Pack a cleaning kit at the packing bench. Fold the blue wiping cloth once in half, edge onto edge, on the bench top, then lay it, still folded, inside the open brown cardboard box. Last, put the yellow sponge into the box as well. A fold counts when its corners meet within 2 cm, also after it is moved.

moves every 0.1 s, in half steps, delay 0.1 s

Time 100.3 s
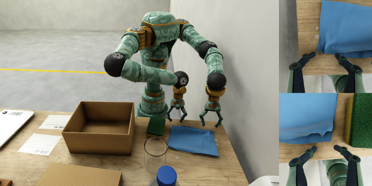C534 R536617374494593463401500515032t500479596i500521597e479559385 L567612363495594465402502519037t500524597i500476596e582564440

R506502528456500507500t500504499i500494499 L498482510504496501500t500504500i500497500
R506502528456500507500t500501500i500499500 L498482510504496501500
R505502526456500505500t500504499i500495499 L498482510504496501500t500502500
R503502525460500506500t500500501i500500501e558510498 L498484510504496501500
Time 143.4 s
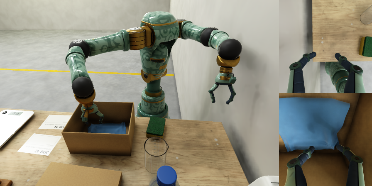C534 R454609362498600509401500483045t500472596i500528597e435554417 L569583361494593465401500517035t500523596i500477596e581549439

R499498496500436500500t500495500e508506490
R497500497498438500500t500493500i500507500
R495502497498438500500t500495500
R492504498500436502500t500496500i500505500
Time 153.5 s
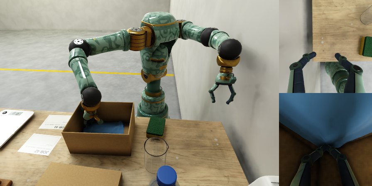C534 R444618371472594518446500416000t500499596i500502598e435553418 L569583361494593465401500517035t500523596i500477596e581549439

R494498507t500531464
R497492505t500528468
R499482504i500462436
R504466499t500527470i500461437
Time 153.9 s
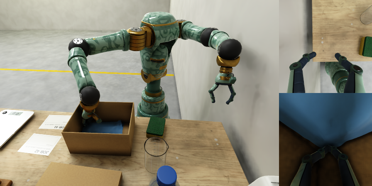C534 R443617371472594519446500416000t500502593i500504598e434553419 L569583360494593465401500517035t500523596i500477596e581549439

R511456494
R519456490
R521460486
R517472489
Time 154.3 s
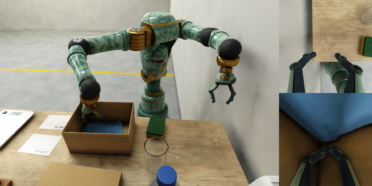C534 R447608369472594518446500416000t500502593i500504598e435552418 L569583361494593465401500517035t500523596i500477596e581549439

R511484494t500523477i500463452
R507492497t500519484i500466465
Rt500512490i500473478
Rt500505495i500482489
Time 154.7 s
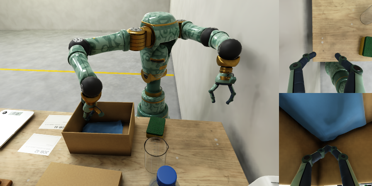C534 R448607367472594518446500416000t500502593i500504598e436552417 L569583360494593465401500517035t500523596i500477596e581549439

R499498504t500498499i500494497
R499496504t500498499
R502492502498506500500t500494500i500500499
R506488499496512499500t500492501i500505500
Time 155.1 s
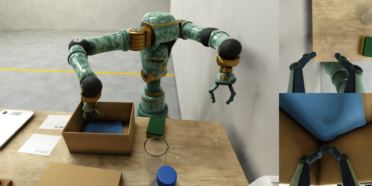C534 R448606367472594519444500417000t500496593i500504597e435552417 L569583360494593465401500517035t500523596i500477596e581549439

R511482496495520497500t500478501i500521501e504508493 Le494500501
R514476493493528494500t500489502i500511501
R514474493493534492500t500484501i500518500
R516472493493536494500t500496501i500506499
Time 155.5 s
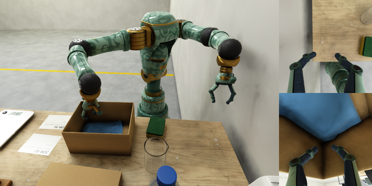C534 R451602366479596519430499429027t500480595i500518598e436553416 L569583360494593465401500517035t500523596i500477596e581549439

R516472493493536494500t500486500i500516499
R514472493493536496500t500496500i500505499
R513474495493536496500t500486500i500515499
R513474495493536496500t500494500i500507499
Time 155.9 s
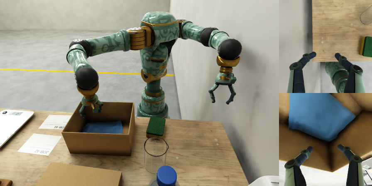C534 R454597363487597519413498450050t500469596i500529598e437553415 L569583360494593465401500517035t500523596i500477596e581549439

R513476495495536497500t500485500i500517499
R513476495494536499500t500489500
R513476497494536499500i500509499
R511476496495536497500t500497500
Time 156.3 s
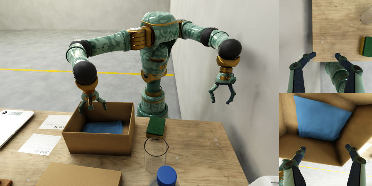C534 R457592362494598517403498475080t500454596i500545597e437553414 L569583360494593465401500517035t500523596i500477596e581549439

R511478496495534497500
R511478496497532497500
R509482498496524499500
R506488499498516500500
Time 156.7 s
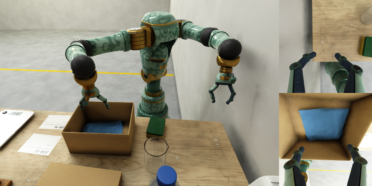C534 R459588360499599515400499498081t500454596i500546596e438552413 L569583360494593465401500517035t500523596i500477596e581549439

R503494503498510500500
R502496502
R499498504500500500500
hold
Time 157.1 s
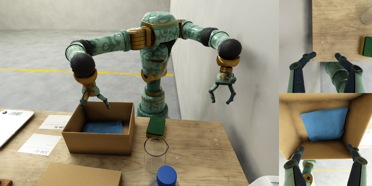C534 R459587360500599514400500502081t500454596i500546596e438552413 L569583360494593465401500517035t500523596i500477596e581549439

R501500504t500505500i500494500
R506510510504496501500t500506500
R511526517508494500500i500494500
R517542524510492500500t500503500i500496500
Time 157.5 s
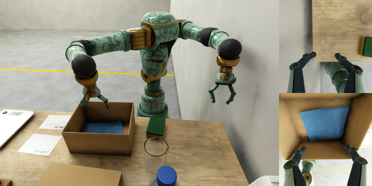C534 R460590361499598517400499499070t500459596i500540597e438552413 L569583360494593465401500517035t500523596i500477596e581549439

R522554529514488501500t500502500i500497500
R522558531515488499500t500502500
R520556531515490499500t500501501i500494501
R516554528512492501500t500511501i500480500
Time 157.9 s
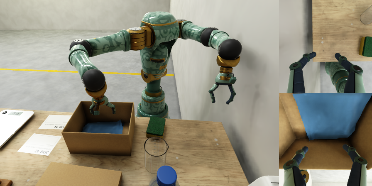C534 R465602367498596527400500492064t500461596i500537597e438553413 L569583360494593465401500517035t500523596i500477596e581549439

R513550527510492500500t500503501i500494501
R509542524508494500500t500499499i500505499
R508534520506496501500
R505530515504496501500t500497499i500508499
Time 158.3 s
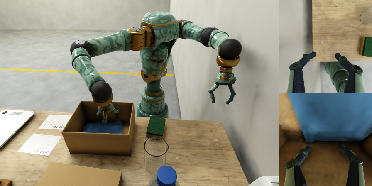C534 R467612372496594534401500487059t500464597i500533597e439553411 L569583360494593465401500517035t500523596i500477596e581549439

R503526513t500497500i500506500
R500520510500500500500t500498500
R500514508t500497500i500504500
R501510504t500497500i500503500
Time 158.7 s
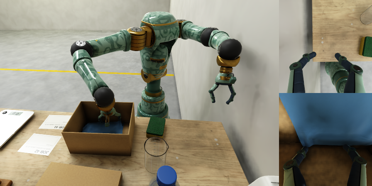C534 R467617374495594534401500486068t500461596i500539597e440553411 L569583360494593465401500517035t500523596i500477596e581549439

R502506502t500496500i500505500
R500504500t500496500
R500504500t500496500i500505500
Rt500496500
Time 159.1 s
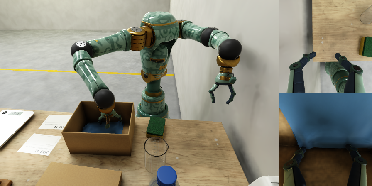C534 R467619373495594534401500486078t500456596i500544597e440554410 L569583360494593465401500517035t500523596i500477596e581549439

R500500502t500497500i500504500
R500500502t500496500i500503500
hold
Ri500501500
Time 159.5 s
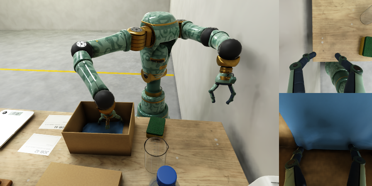C534 R467619373495594534401500486083t500450596i500549597e440554410 L569583360494593465401500517035t500523596i500477596e581549439

R500498502
hold
R502496502
R502488500
R500478500
R501470496498502500500e497506503 Le492500498
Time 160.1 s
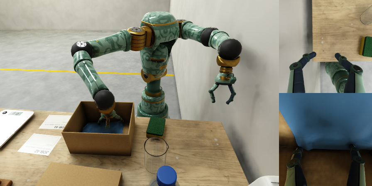C534 R467618373495594534401500486083t500450596i500549597e440553410 L569583360494593465401500517035t500523596i500477596e581549439

R502464492494504499500t500504500i500497500
R501452486492506500500t500511503i500484504
R502438482490508500500t500503500i500497500
R504430480488510499500t500511502i500483502
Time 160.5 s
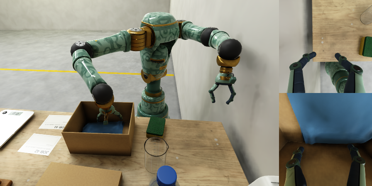C534 R467609370497595530401500490074t500457598i500542599e439554412 L569583360494593465401500517035t500523596i500477596e581549439

R507428479486512499500t500522501i500467498
R509428479484514501500t500496499i500506498
R508430481484516501500
R507444485486514499500
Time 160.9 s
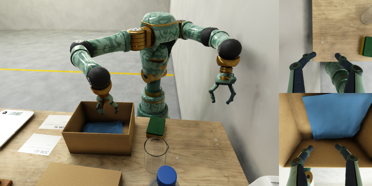C534 R469594364499598520400500499053t500465599i500529600e439553412 L569583360494593465401500517035t500523596i500477596e581549439

R506460489490510500500t500494498
R503478497
hold
hold
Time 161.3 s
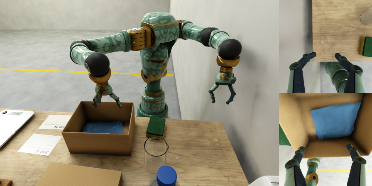C534 R470587362500599514400500505080t500454597i500545597e439552411 L569583360494593465401500517035t500523596i500477596e581549439

R502498502
R503498503
R520496504498502500500
R542496505496506499500
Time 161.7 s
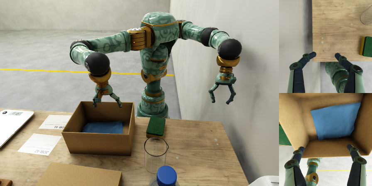C534 R471587362501599514400500506081t500454596i500545597e439552411 L569583360494593465401500517035t500523596i500477596e581549439

R571496505494510501500
R593494506491512502500
R607492507489514502500
R611494508489514502500e549492451
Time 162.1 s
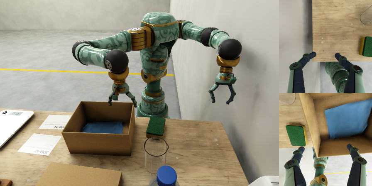C534 R489586362501600508401499514081t500454596i500545597e445552404 L569583360494593465401500517035t500523596i500477596e581549439

R613498508489514502500e556486449 Le494498499
R607508509490514500500e560490450
R585538506492510500500e549504462
R556566506496506499500e538512474
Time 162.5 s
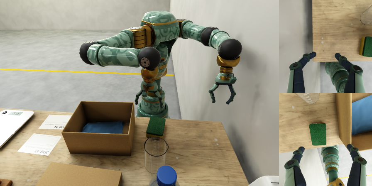C534 R511590363500600501403500523081t500454596i500545597e456551395 L569583360494593465401500517035t500523596i500477596e581548439

R530566504498504500500e524512485
R513550505
R505528505
hold
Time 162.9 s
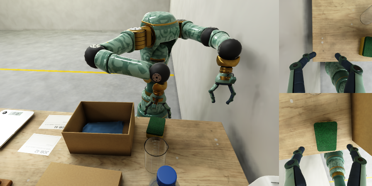C534 R515601363500600500403500525081t500454596i500545597e459553393 L569583360494593465401500517035t500523596i500477596e581548439

hold
hold
hold
R499510504
R499522506
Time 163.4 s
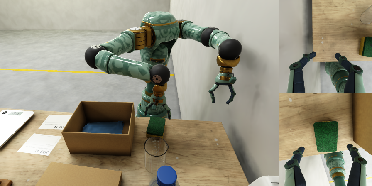C534 R515602364500600500403500525081t500454596i500545597e459553393 L569583360494593465401500517035t500523596i500477596e581549439

R497536505
R497546505
R499548506
R499544504
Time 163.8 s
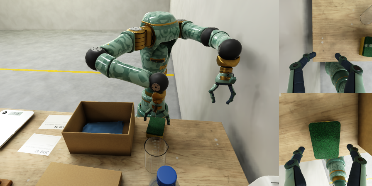C534 R515611364500600500403500525081t500454596i500545597e459555393 L569583360494593465401500517035t500523596i500477596e581549439

R499536504
R499528504
R499516504
hold
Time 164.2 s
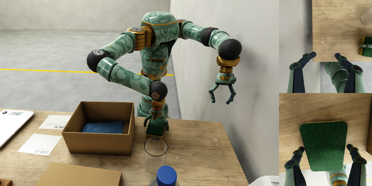C534 R515618364500600500403500525081t500454596i500545597e460557392 L569583360494593465401500517035t500523596i500477596e581549439

hold
R502496502
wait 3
R502496502
hold
hold
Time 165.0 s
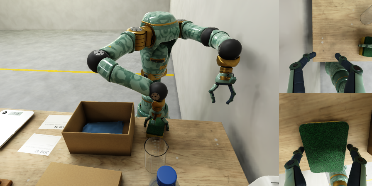C534 R515618364500600500403500525081t500454596i500545597e460557392 L569583360494593465401500517035t500523596i500477596e581549439

hold
Rt500511500i500488500
Rt500513500
Ri500489500
Rt500507500i500496500
Rt500506500i500495500
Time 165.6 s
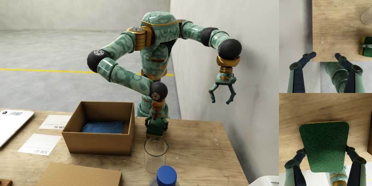C534 R515618364500600500403500525061t500465596i500536597e460557392 L569583360494593465401500517035t500523596i500477596e581549439

hold
Rt500500499
Rt500501500i500495500
Rt500503500
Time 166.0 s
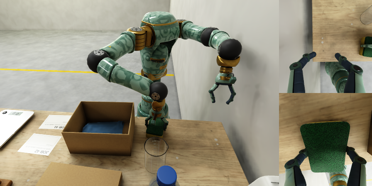C534 R515618364500600500403500525059t500466596i500535597e460557392 L569583360494593465401500517035t500523596i500477596e581549439

Ri500495500
Ri500499500
Rt500504500
hold
Rt500500501
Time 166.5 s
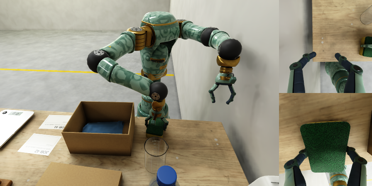C534 R515618364500600500403500525059t500467596i500537596e460557392 L569583360494593465401500517035t500523596i500477596e581549439

Rt500504501i500490501
Rt500509500i500483500
Rt500513499i500479499
Ri500481498
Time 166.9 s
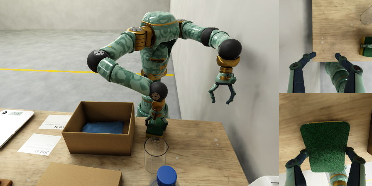C534 R515618364500600500403500525049t500470597i500530597e460557392 L569583360494593465401500517035t500523596i500477596e581549439

Rt500511498i500483497
Rt500512498i500484497
hold
Ri500488498
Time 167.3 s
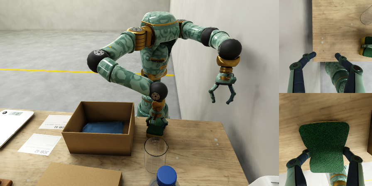C534 R515618364500600500403500525039t500475596i500524597e460557392 L569583360494593465401500517035t500523596i500477596e581549439

Rt500507500i500491499
Rt500505500i500493499
Rt500504500i500494500
Ri500495499
R499500504t500504500i500495500
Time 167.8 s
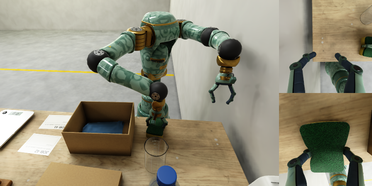C534 R515618364500600500403500525043t500474597i500528597e460557392 L569583360494593465401500517035t500523596i500477596e581549439

hold
Rt500504500i500494500
Rt500504499
R500494502i500494499
R500480502
R500460502
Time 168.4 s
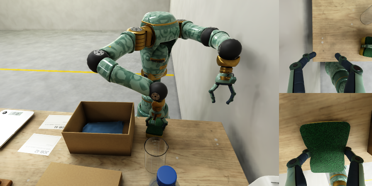C534 R515617364500600500403500525047t500472596i500530597e460557392 L569583360494593465401500517035t500523596i500477596e581549439

R499436504t500504500
R501416504
R501406504i500493500
R497402503t500506500i500492500
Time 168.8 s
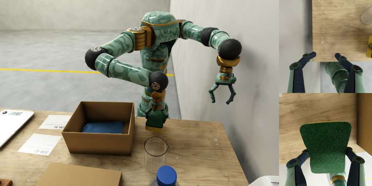C534 R515603364500600500403500525048t500471597i500530597e458553393 L569583360494593465401500517035t500523596i500477596e581549439

R484406501500498502500t500508499i500489499
R463416500500496502500t500510499i500485499
R433444498498492500500
R409472495496490499500t500507499i500488499
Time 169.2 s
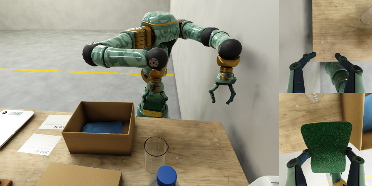C534 R509585364500600500403500523044t500474597i500528597e453550397 L569583360494593465401500517035t500523596i500477596e581549439

R397490492496488501500t500505499i500491499
R395496492498488502500i500493499
R395498492498488502500t500504499i500494499
R397502494496488501500t500504500e459510546
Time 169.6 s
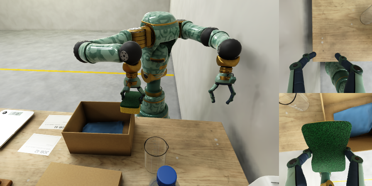C534 R487583361500600498401500514044t500473596i500528597e442551408 L569583360494593465401500517035t500523596i500477596e581549439

R401514493496488501500i500494500e466516544 Le493504496
R411528493496490501500t500504500
R437552497498492502500
R463572500
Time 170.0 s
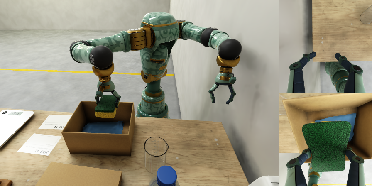C534 R468587359500600495400500506047t500472597i500530597e436554416 L569583360494593465401500517035t500523596i500477596e581549439

R485584501
R495584503t500506499i500490499
R499574504t500507499i500489499
R501562504
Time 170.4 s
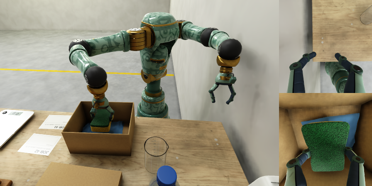C534 R464605359499600495400499505047t500472596i500530597e435554417 L569583360494593465401500517035t500523596i500477596e581549439

R502548502t500506500i500491499
R502534502t500505500
R502518502i500493500
Rt500504500
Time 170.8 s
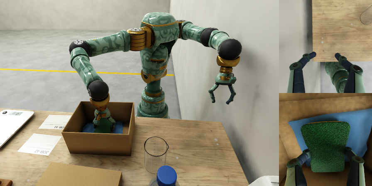C534 R464615359499600495400499505046t500473597i500529597e436554415 L569583360494593465401500517035t500523596i500477596e581549439

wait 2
Rt500505499i500492499
Rt500508499i500488499
Rt500506499i500490499
Rt500498501i500499501
Rt500489500i500509500
